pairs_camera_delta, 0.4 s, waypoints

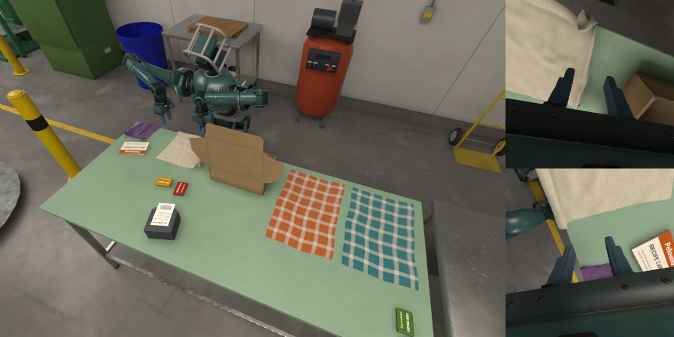R -501 -281 1461, -2 67 74, -36 69 -63, 44. L -268 -211 1407, -1 67 74, 97 19 -16, 44. Base. Camera 1857, 2 -68 -74

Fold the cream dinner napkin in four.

R: position x=-13 y=+8 z=-19 rotation rx=+0.0 ry=+0.0 rz=+0.1 | L: position x=+3 y=+13 z=-23 rotation rx=+0.4 ry=-19.6 rz=-21.4 | base forward=+0 left=+0 turn_left=+0.0
